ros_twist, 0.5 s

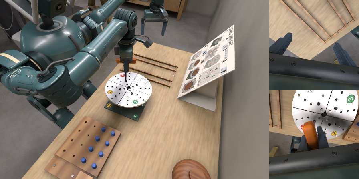R 372 28 191, 1 0 -100, 44 -90 0, 17. L 380 349 203, 0 1 -100, -84 -54 -1, 106. Base. Camera 592 -429 617, -24 62 -75, 91 40 5

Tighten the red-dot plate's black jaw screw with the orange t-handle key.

right_twist: {linear: {x: -0.001, y: -0.003, z: 0.000}, angular: {x: 0.01, y: 0.00, z: -2.05}}
right_gripper: {position: 0.000}
left_twist: {linear: {x: 0.000, y: 0.000, z: 0.000}, angular: {x: 0.00, y: 0.00, z: 0.00}}
left_gripper: {position: 0.106}
cmd_vel: {linear: {x: 0.000, y: 0.000}, angular: {z: 0.000}}
